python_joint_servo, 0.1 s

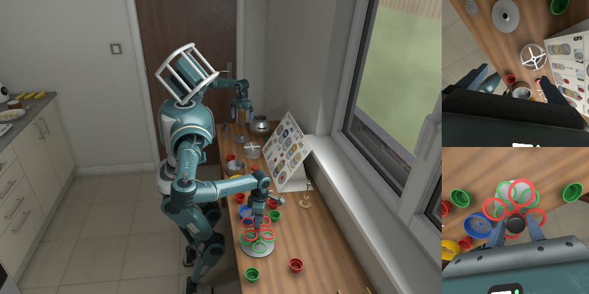R joints 72 100 -81 122 -92 81 -139, 298 -442 143, -1 0 -100, -31 -95 1, 44. L joints 92 74 -80 126 -83 99 -78, 349 303 233, 0 1 -100, 77 -64 -1, 110. Torso joints 410. Base. Camera 80 -1322 1057, 7 85 -53, 99 -10 -3
right.servo_j([1.263, 1.746, -1.419, 2.137, -1.609, 1.421, -2.424])
right.gripper.move(0.044)
left.servo_j([1.604, 1.300, -1.402, 2.198, -1.448, 1.735, -1.354])
left.gripper.move(0.110)
torso.move(0.410)
base.move(0.000, 0.000, 0.000)

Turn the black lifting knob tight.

right.servo_j([1.246, 1.750, -1.405, 2.135, -1.602, 1.410, -2.745])
right.gripper.move(0.032)
